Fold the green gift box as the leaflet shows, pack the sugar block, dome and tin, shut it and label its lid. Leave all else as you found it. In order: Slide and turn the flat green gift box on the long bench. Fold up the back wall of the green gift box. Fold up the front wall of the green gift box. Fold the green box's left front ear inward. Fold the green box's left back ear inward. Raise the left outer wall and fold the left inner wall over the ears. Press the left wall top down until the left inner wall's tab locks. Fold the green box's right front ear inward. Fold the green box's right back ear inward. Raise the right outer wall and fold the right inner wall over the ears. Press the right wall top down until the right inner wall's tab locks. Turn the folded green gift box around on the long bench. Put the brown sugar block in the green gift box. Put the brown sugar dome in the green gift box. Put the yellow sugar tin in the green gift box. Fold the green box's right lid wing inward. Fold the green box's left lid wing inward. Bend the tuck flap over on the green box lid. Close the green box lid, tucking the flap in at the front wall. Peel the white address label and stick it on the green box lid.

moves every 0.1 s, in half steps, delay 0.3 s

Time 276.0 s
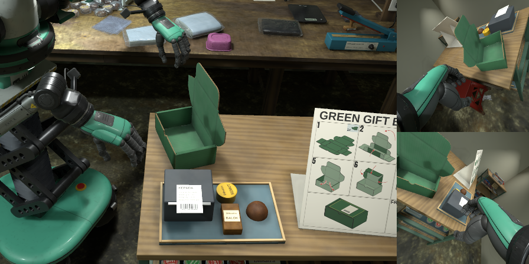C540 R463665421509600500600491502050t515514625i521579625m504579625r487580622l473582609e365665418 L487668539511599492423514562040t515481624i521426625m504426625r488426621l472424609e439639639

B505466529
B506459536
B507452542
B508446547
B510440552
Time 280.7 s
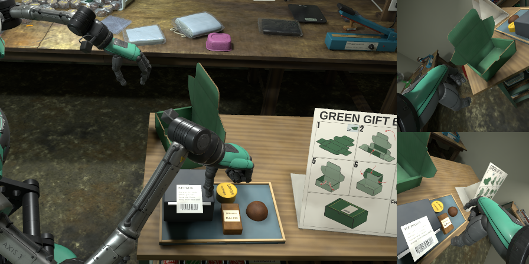C540 R524669405506600494586498552055t515499624i516595625m506544574r490540566l479539560e454664341 L460668508514599501401514494040t515481624i521426625m504426625r488426621l472424609e357639550

R529536512473566513500t500503500i500496500r500500501l500499500
R523528510475554510500t501514499i501485499m500500498r500500498l500500498
R510514506485528505500t500501500i500498500m501500500r500500499l500501500
R502504501i500505500
Rm500500501r500500501l500500501
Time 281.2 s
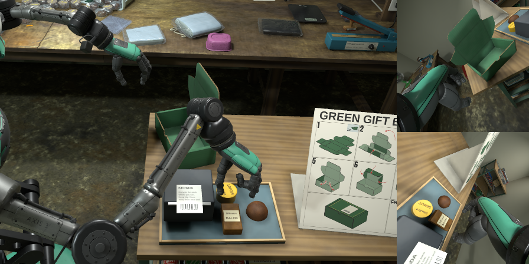C540 R530678408487594469599512495039t515510624i515583625m506544574r490540566l479539560e463660362 L460669508514599501401514494040t515481624i521426625m504426625r488426621l472424609e358639550

hold
hold
R501506487511488502500
R501512474524476503500
R499518470530468502500
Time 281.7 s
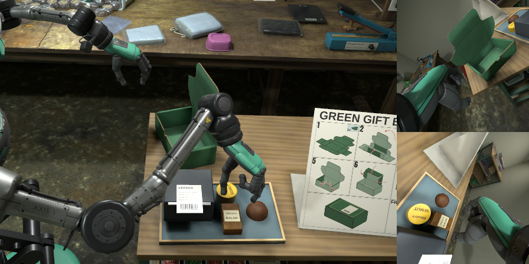C540 R532680408481592465597513482037t515511624i515582625m506544574r490540566l478539559e464658368 L460668508514599501401514494040t515481624i521426625m504426625r488426621l472424609e357639550

R497522476529470504500
R495528488521476503500
R495532496514484502500
R495538503
R495542506
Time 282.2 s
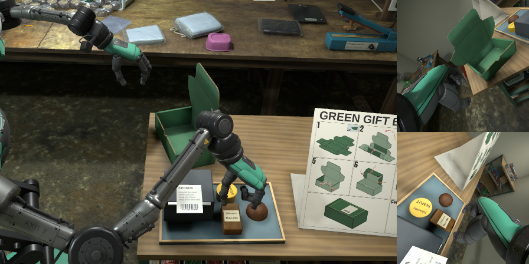C540 R532684404485597479599517504037t515511624i515582625m506544574r490540566l478539559e460663356 L460668508514599501401514494040t515481624i521426625m504426625r488426621l472424609e357639550

R496540505
R497534503
R497528503
R500526503
R499524502
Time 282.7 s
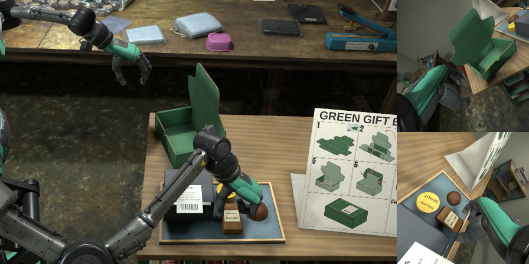C540 R531693404485598484598517512037t515511624i515582625m506544574r490540566l478539559e456668352 L460669508514599501401514494040t515481624i521426625m504426625r488426621l472424609e357639550

R499520502
R500510500
hold
hold
hold
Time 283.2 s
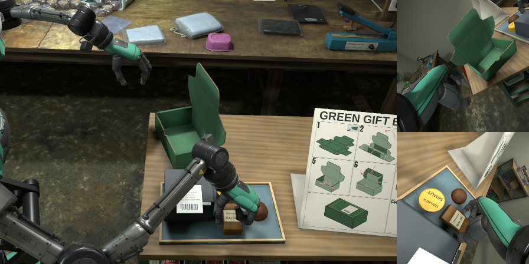C540 R530700405485598484598517512037t515511624i515582625m506544574r490540566l478539559e455671352 L460669508514599501401514494040t515481624i521426625m504426625r488426621l472424609e357639550

R497502500t500506500i500494500
R497504500t500512500i500489500
Rt500512500i500488500
Rt500503500i500497500
Rt501508498i501491498m500500497r500501498l501500498
Rt501516496i502484496r500500497
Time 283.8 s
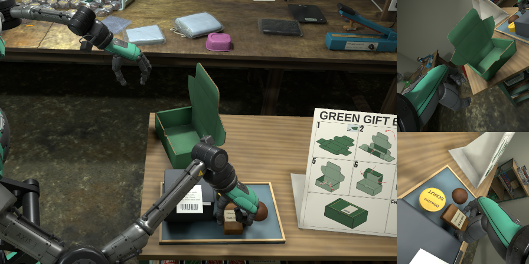C540 R530701405485598484598517512027t515518625i515576625m506544574r490540566l478539559e454671352 L460669508514599501401514494040t515481624i521426625m504426625r488426621l472424609e357639550

Rt501517496i502484496m500500497r500500497l501501497
R500498500t501521496i502481496m500500497r500500497
R500488500m500500497r500500497l501500498
R500474500m500500497r500500497l500500498
R503458500i502480496m500500497r500500497l500500498
R503448500
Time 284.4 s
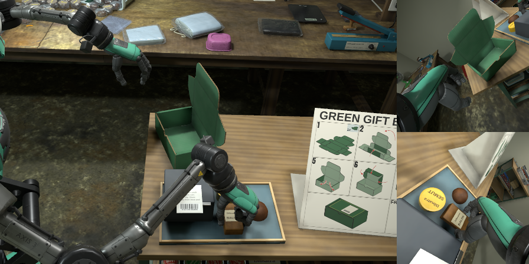C540 R530701405485598484598517512025t515519624i515574625m506544569r490540562l479540556e454671352 L460669508514599501401514494040t515481624i521426625m504426625r488426621l472424609e357639550

R502436501t502519496m500500497r500501497l500501498e519472503
R500424500
R501410498
R493408505500494500500m500501498r499501499l500501498
R460434534500470500500
